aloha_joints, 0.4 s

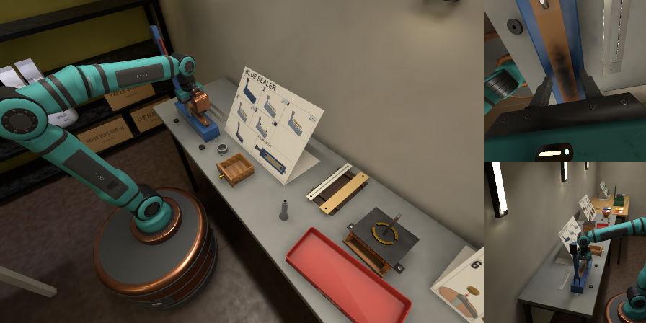R joints 3 -17 121 0 76 105, 475 -24 85, 0 0 -100, 95 -31 0, 52. Base. Camera -87 -796 710, 50 46 -74, 60 -80 -9
[0.058, -0.293, 2.115, -0.001, 1.319, 1.826, 0.47, 0.000, 0.000, 0.000]

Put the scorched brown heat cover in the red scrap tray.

[0.057, -0.295, 2.102, -0.001, 1.336, 1.828, 0.00, 0.000, 0.000, 0.000]
